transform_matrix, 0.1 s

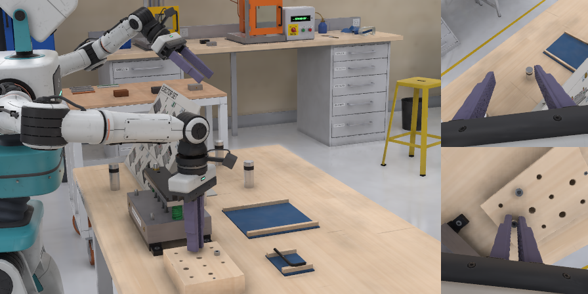R 445 -431 56, 0 0 -100, -58 -81 0, 12. L 556 192 322, 67 -37 -64, -48 -88 0, 72. Base. Camera 307 -1744 636, 14 95 -27, 99 -16 -3
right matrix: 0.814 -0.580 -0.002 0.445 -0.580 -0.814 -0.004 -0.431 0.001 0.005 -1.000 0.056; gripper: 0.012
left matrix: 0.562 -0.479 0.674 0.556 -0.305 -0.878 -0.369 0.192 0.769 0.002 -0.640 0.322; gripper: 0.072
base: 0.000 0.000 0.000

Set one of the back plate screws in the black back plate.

right matrix: 0.814 -0.581 0.000 0.444 -0.581 -0.814 -0.004 -0.430 0.002 0.003 -1.000 0.078; gripper: 0.000
left matrix: 0.562 -0.480 0.674 0.556 -0.305 -0.877 -0.370 0.192 0.769 0.002 -0.639 0.322
